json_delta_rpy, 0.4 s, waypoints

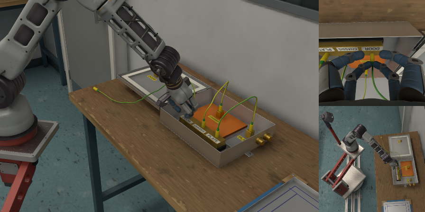R 428 -611 77, 31 -31 -90, 70 71 0, 30, tips 18 -22 130, 18 23 131, -18 9 146, -18 -8 146. Base. Camera -618 -659 758, 84 12 -54, 15 -99 2

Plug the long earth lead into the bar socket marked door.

{"arm": {"position": {"x": 1.1, "y": -0.9, "z": -16.1}, "rotation": {"roll": 0.1, "pitch": 0.1, "yaw": 0.0}, "thumb": {"thumb_x": 0.0, "thumb_y": -0.3, "thumb_z": -0.4}, "index": {"index_x": 0.0, "index_y": -0.6, "index_z": 0.5}, "middle": {"middle_x": 0.0, "middle_y": -17.8, "middle_z": -9.6}, "ring": {"ring_x": 0.0, "ring_y": 16.5, "ring_z": -9.1}}}
